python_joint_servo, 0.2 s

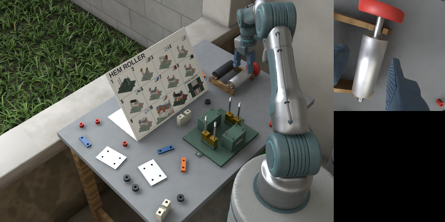R joints 36 53 73 -7 61 -127, 534 -403 91, -17 -1 -98, -98 -9 17, 57. Torso joints 191. Base. Camera -291 669 1189, 56 -42 -72, -62 -78 -3
arm.servo_j([0.632, 0.928, 1.281, -0.128, 1.066, -2.221])
arm.gripper.move(0.057)
torso.move(0.191)
base.move(0.000, 0.000, 0.000)

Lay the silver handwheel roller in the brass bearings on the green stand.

arm.servo_j([0.631, 0.936, 1.283, -0.130, 1.054, -2.217])
